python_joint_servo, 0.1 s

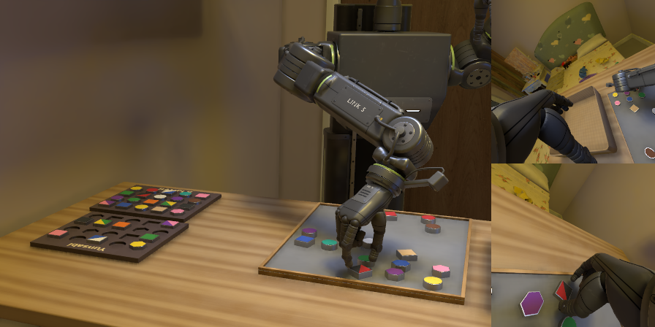R joints 94 12 -120 52 75 -79 109, 676 -191 37, 0 0 -100, 46 -89 0, 22, tips 12 15 105, 13 64 105, 5 36 62, -8 34 55, -18 33 50. L joints 146 24 -115 96 106 -72 65, 510 56 373, 0 0 -100, -100 0 0, 81, tips 13 10 103, 18 -89 104, 3 -90 105, -11 -90 102, -24 -88 86. Torso joints 619. Base. Camera 1631 -427 415, -97 5 -23, 5 100 1
right.servo_j([1.641, 0.205, -2.100, 0.908, 1.304, -1.371, 1.894])
right.gripper.move(0.022)
right.move_thumb(0.012, 0.015, 0.105)
right.move_index(0.013, 0.064, 0.105)
right.move_middle(0.005, 0.036, 0.062)
right.move_ring(-0.008, 0.034, 0.055)
right.move_little(-0.018, 0.033, 0.050)
left.servo_j([2.540, 0.417, -2.010, 1.667, 1.848, -1.252, 1.140])
left.gripper.move(0.081)
left.move_thumb(0.013, 0.010, 0.103)
left.move_index(0.018, -0.089, 0.104)
left.move_middle(0.003, -0.090, 0.105)
left.move_ring(-0.011, -0.090, 0.102)
left.move_little(-0.024, -0.088, 0.086)
torso.move(0.619)
base.move(0.000, 0.000, 0.000)

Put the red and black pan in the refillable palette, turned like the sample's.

right.servo_j([1.630, 0.203, -2.102, 0.899, 1.301, -1.364, 1.894])
right.move_ring(-0.009, 0.034, 0.055)
